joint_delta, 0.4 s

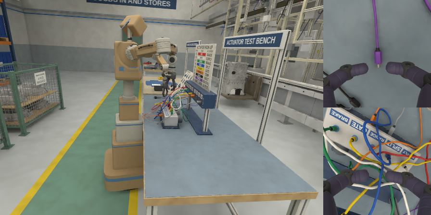R joints 115 61 -111 128 -83 9 48, 298 -363 239, -1 0 -100, -29 96 0, 22, tips 0 -20 130, 0 19 131. L joints 90 1 -128 80 -49 3 -136, 400 102 60, 5 -4 -100, -61 -80 0, 25, tips 0 21 130, 0 -21 131. Torso joints 594. Base. Camera -126 -1668 550, 25 91 -32, 97 -25 5

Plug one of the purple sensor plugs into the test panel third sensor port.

R499499500499501499499499t500500500i500500500 L480492482481521490494501t500500500i500500500 B500500500
